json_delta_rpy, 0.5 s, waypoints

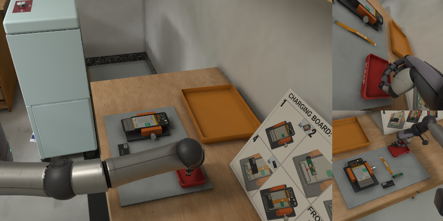R 649 -214 857, 4 6 -100, 55 83 7, 0, tips 15 30 91, 16 45 92, 6 38 53, -8 36 47. Base. Camera 383 -870 1574, 22 78 -58, 96 -27 1

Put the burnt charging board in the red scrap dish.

{"arm": {"position": {"x": 3.1, "y": 3.6, "z": -26.6}, "thumb": {"thumb_x": 1.7, "thumb_y": 13.6, "thumb_z": -8.5}, "index": {"index_x": 2.4, "index_y": -11.7, "index_z": -7.8}, "middle": {"middle_x": 0.0, "middle_y": 0.0, "middle_z": -0.1}, "ring": {"ring_x": 0.0, "ring_y": 0.0, "ring_z": -0.1}}, "base": {"forward": 0.0, "left": 0.1, "turn_left": 0.0}}
